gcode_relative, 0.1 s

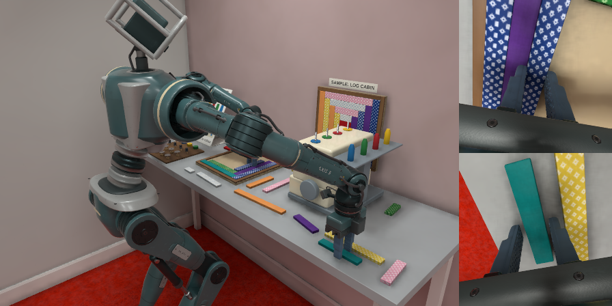R 248 -638 15, 1 0 -100, 100 -1 1, 34. L 446 -56 33, -1 0 -100, 0 100 0, 23. Base. Camera -466 -1069 610, 57 73 -36, 78 -63 -3

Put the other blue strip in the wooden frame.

T1 G91 G1 X0.0 Y0.0 Z0.0 A0.0 B0.0 C0.0 S0.0
T2 G91 G1 X-0.3 Y0.3 Z0.0 A0.0 B0.0 C0.0 S33.4
